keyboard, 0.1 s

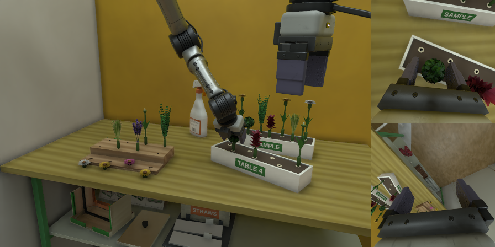R 187 67 464, 0 100 0, -63 0 -78, 94. L 178 342 997, 34 78 53, 84 -1 -54, 60. Base. Camera 454, 0 28 96, 100 -1 0

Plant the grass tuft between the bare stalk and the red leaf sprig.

L> r12
